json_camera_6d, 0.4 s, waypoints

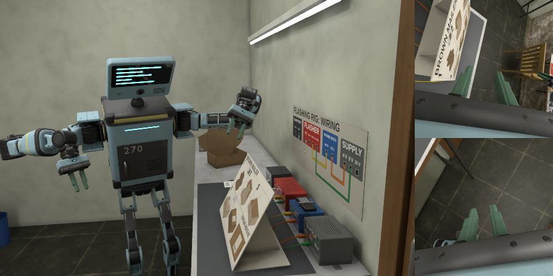R -490 193 1142, 39 90 -16, -73 20 -65, 23. L 115 -17 1251, -34 85 -39, -89 -43 -14, 40. Base. Camera 647, -6 -97 -23
{"right": {"position": [-0.490, 0.193, 1.142], "rotation": [0.558, -0.375, -0.740, -0.730, 0.202, -0.653], "gripper": 0.023}, "left": {"position": [0.115, -0.017, 1.251], "rotation": [0.291, -0.302, -0.908, -0.893, -0.427, -0.144], "gripper": 0.040}, "base": [0.000, 0.000, 0.000]}

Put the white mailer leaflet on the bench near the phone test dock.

{"done": true}
